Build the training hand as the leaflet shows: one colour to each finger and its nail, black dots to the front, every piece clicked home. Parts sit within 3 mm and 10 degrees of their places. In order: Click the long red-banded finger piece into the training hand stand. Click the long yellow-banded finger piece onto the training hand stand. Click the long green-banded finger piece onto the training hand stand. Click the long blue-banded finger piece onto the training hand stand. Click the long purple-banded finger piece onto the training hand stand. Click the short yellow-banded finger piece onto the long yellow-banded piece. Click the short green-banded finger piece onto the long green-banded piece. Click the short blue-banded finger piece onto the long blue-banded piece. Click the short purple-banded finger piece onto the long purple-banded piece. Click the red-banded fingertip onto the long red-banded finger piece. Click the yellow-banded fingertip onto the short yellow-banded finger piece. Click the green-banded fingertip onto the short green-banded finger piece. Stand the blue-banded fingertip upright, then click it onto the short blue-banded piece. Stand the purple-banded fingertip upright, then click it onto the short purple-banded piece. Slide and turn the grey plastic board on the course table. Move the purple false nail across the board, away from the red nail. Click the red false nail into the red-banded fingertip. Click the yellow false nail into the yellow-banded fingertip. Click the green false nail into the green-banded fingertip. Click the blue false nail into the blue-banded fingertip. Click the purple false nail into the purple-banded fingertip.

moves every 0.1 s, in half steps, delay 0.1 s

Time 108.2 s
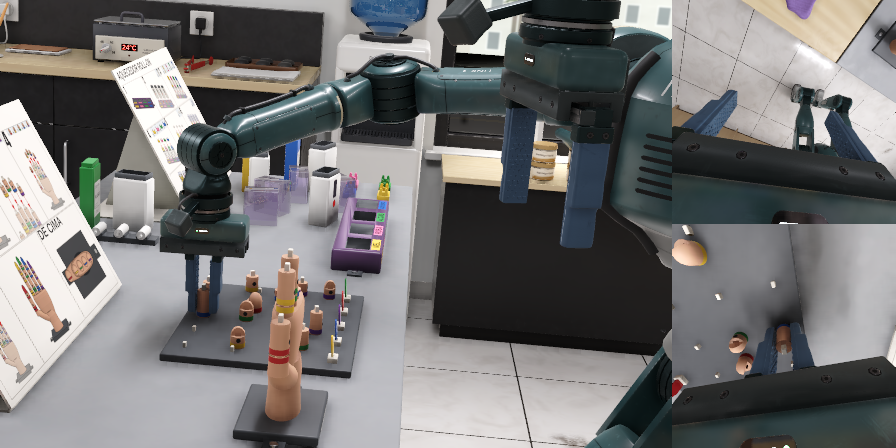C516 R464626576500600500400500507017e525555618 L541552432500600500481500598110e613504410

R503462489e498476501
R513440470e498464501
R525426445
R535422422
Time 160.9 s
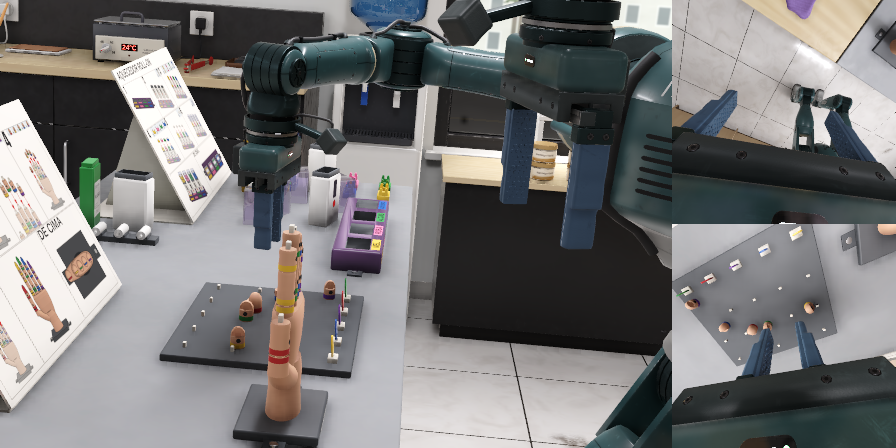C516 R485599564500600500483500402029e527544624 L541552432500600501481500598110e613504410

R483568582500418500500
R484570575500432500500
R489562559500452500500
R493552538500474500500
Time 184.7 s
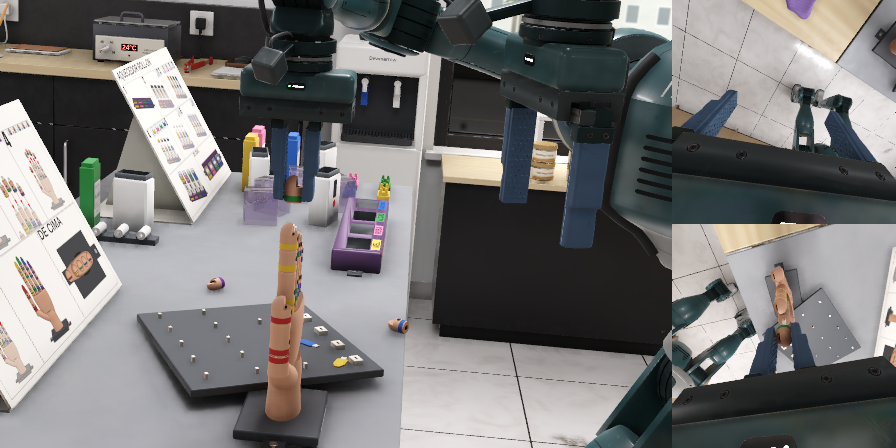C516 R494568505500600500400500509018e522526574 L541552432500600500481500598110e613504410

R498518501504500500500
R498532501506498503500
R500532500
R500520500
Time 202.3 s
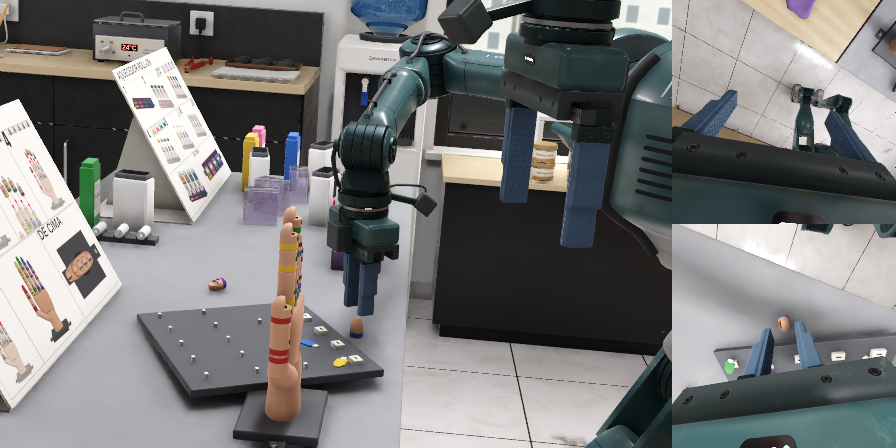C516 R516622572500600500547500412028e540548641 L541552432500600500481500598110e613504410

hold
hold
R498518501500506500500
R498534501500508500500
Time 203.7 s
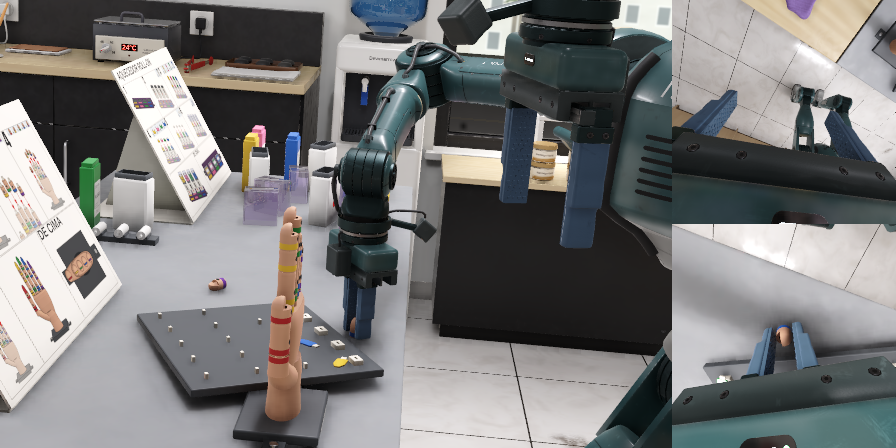C516 R516630572500600500544500410018e539552640 L541552432500600500481500598110e613504410

hold
hold
R500486496500502500500
R498462492
R489436476500516500500
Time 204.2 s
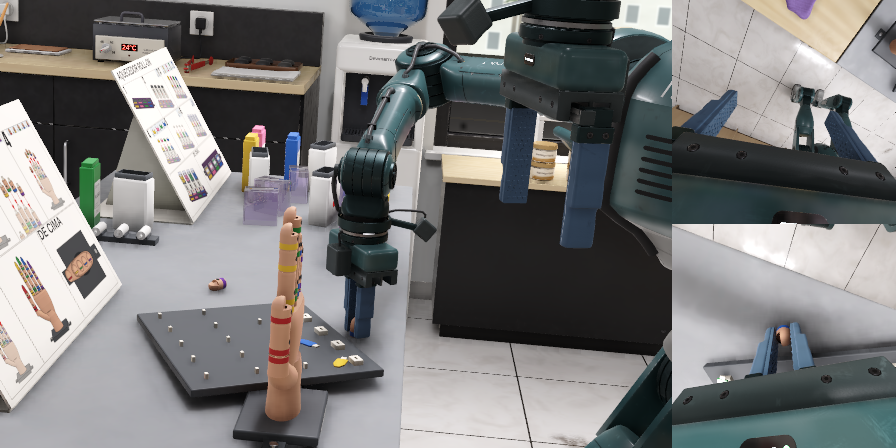C516 R516629572500600500544500410017e539551640 L541552432500600500481500598110e613504410

R482422455500538500500e472466470 Le500500500
R476414436500560500500
R473412426502578499500
R473418426502586499500
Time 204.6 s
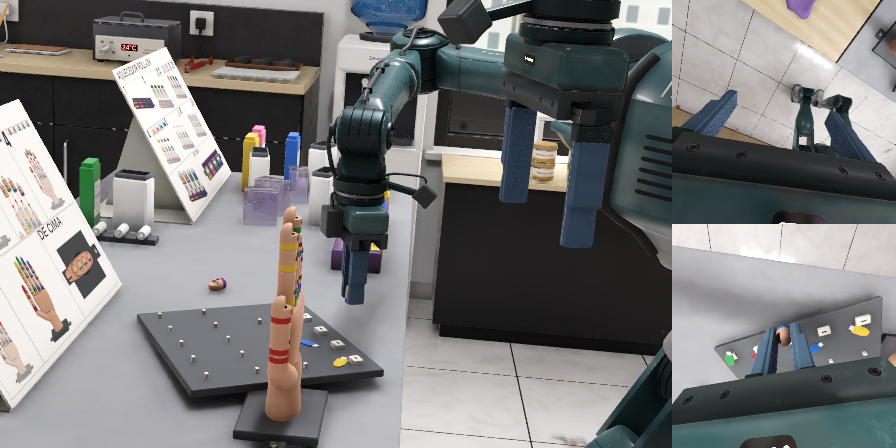C516 R512611561500600500512500401017e532543631 L541552432500600500481500598110e613504410

R473422426500590500500e463458433
R474428428500590500500
R475430429501590502500
R475434429501590502500
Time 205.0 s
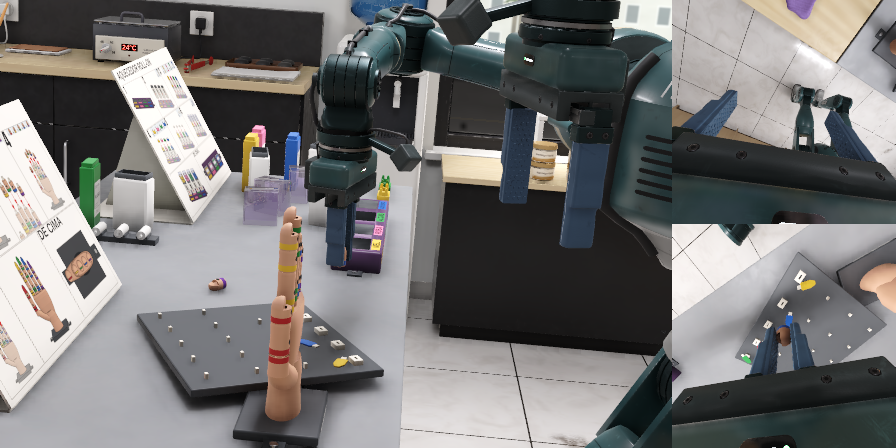C516 R507596547500600500456500410017e526537620 L541552432500600500481500598110e613504410

R473434426501590502500e482458426
R471432422500590500500e487454418
R468428417500590500500e492454411
R469432414501580502500
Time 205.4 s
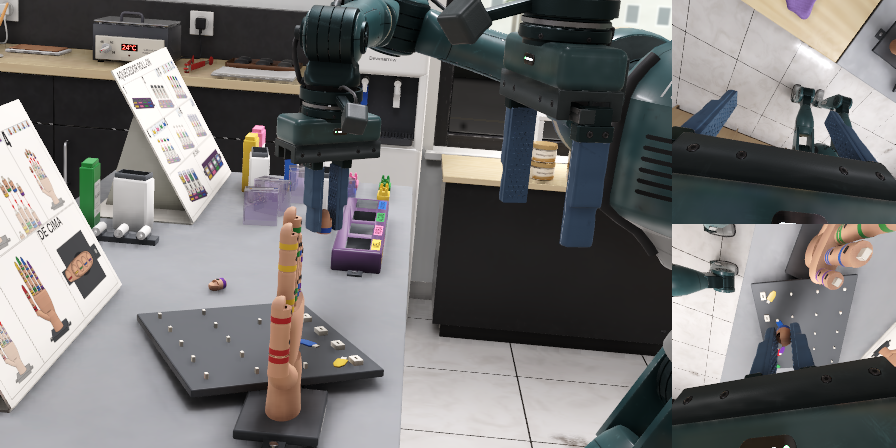C516 R502582532500600500410501457017e522528604 L541552432500600500481500598110e613504410

R471440418501566502500
R476460431499546503500
R481486449498524501500
R488502470498508501500
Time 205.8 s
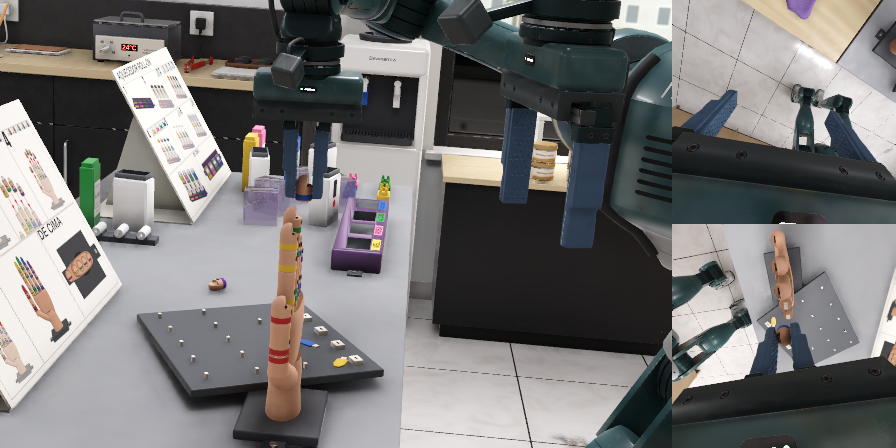C516 R496569514500600501400500504017e522522584 L541552431500600500481500598110e613504410

hold
R499502498
R500500500500500500500
hold
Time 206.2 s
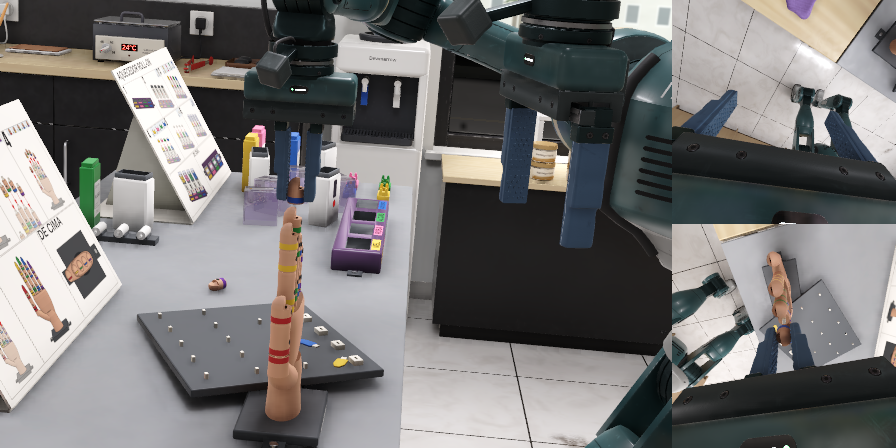C516 R495569511500600500400500508017e522522580 L541552432500600500481500598110e613504410

hold
R500518500
R500534500
R498532501
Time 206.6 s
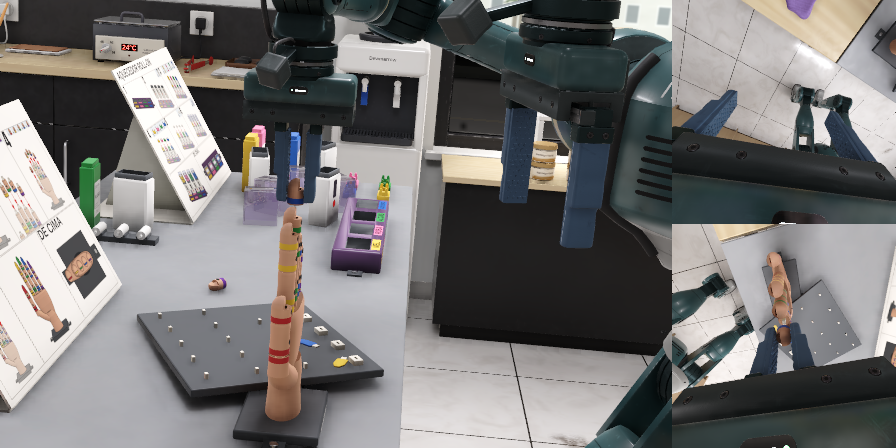C516 R495571510500600500400500508017e522523580 L541552432500600500481500598110e613504410

R498520501
R500512500
R500512500
R500514500e500498500
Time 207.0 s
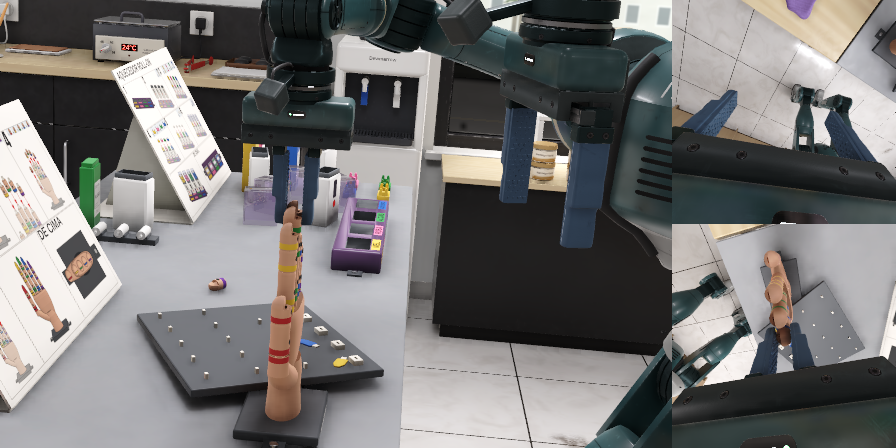C516 R495576510500600500400500508017e521526581 L541552432500600500481500598110e613504410

R500516500
R500520500
R499522503
R499522503
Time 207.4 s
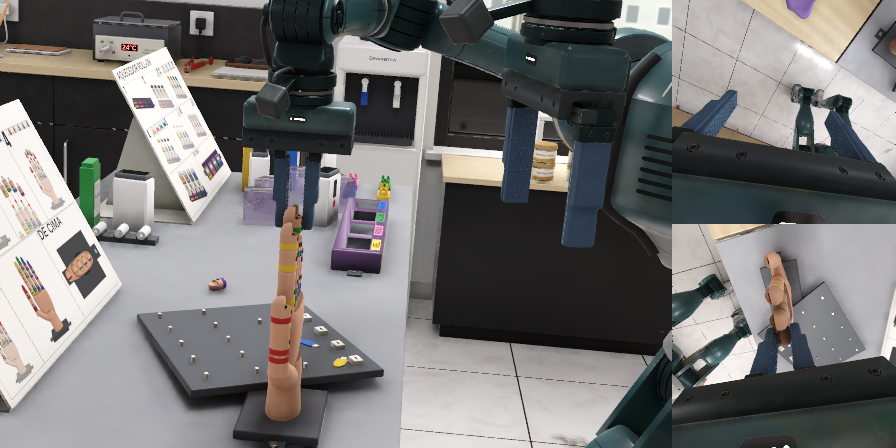C516 R495577510500600500400500508017e521525581 L541552432500600500481500598110e613504410

hold
R500510500
R498504501
R498500501
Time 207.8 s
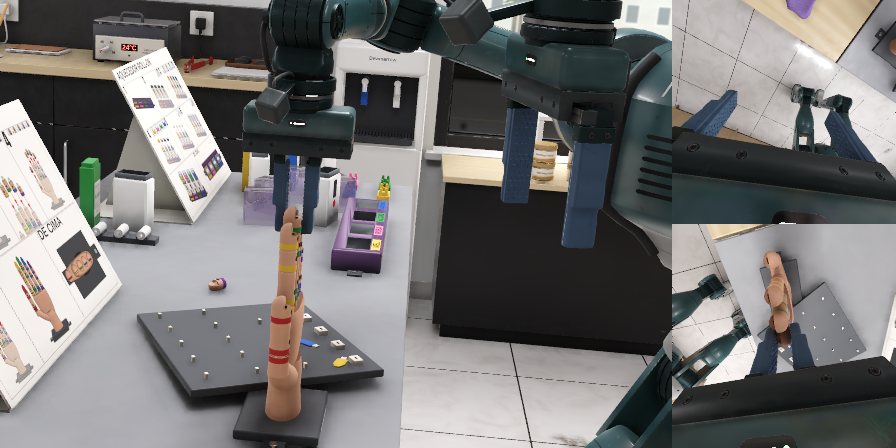C516 R495578510500600500400500508017e521526581 L541552432500600500481500598110e613504410

R500496500
hold
hold
R500496500500500500510
hold
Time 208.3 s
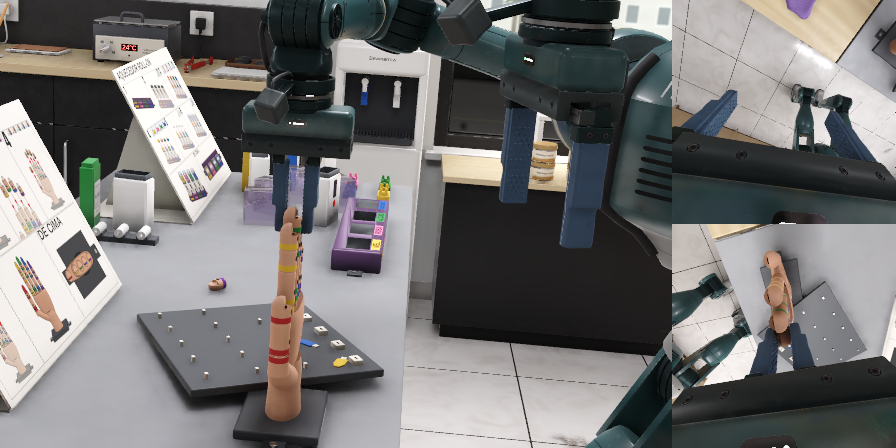C516 R495578510500600500400500508017e521526581 L541552432500600500481500598110e613504410

hold
hold
R500486500
R498460501
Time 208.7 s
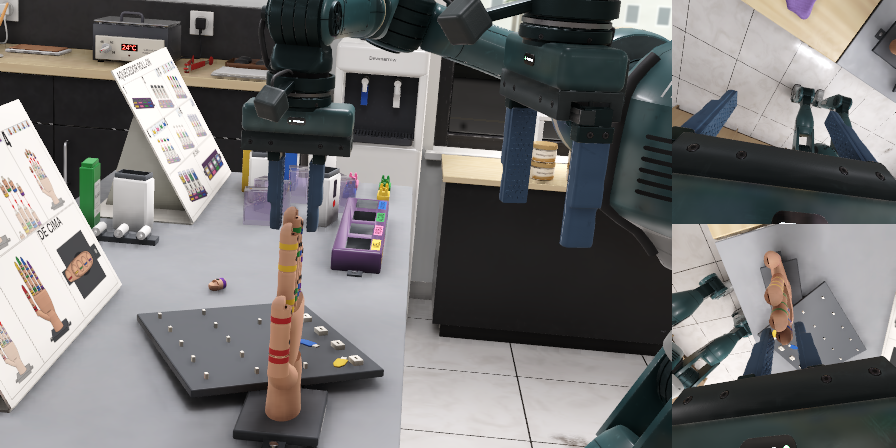C516 R495577510500600500400500508027e521526581 L541552432500600500481500598110e613504410

R495454523
R487472564
R480500597e502498588
R478526613e506506597
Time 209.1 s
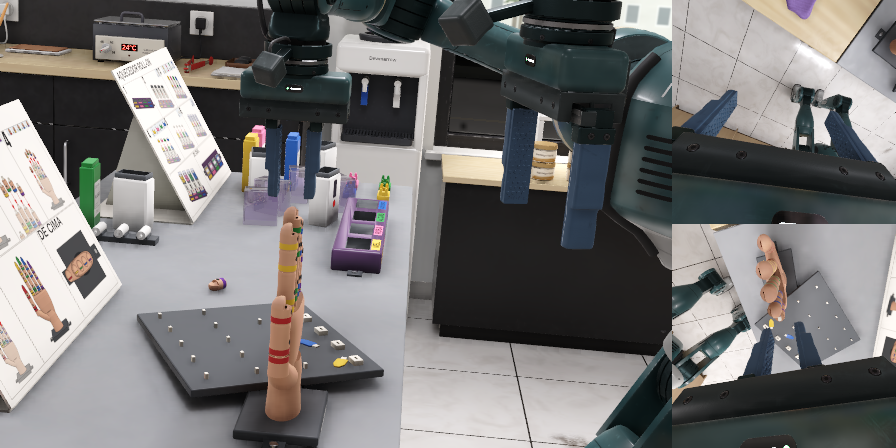C516 R493570519500600500400500508027e522523586 L541552431500600501481499598110e613504410

R478542613502502499500
R479548612506504499500
R480552614514510497500
R480554614523520496500e510518547
